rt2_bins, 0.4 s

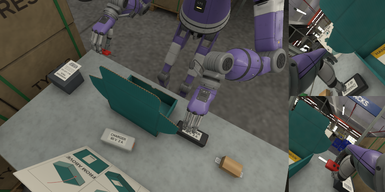R 481 -252 194, 43 6 -90, 90 6 44, 28, tips 15 26 124, 21 68 125, 4 69 125, -12 63 122. L 540 222 147, 19 17 -97, -98 -1 -19, 78, tips 15 0 125, 21 -93 126, 4 -93 125, -12 -94 122. Base. Camera 836 194 702, -43 -27 -86, -55 83 2

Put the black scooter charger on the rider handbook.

0 128 128 128 128 128 128 221 128 128 128 128 128 128 128 128 128 128 128 128 123 149 99 158 125 136 48 128 128 128 128 128 128 128 128 128 128 128 128 128 128 128
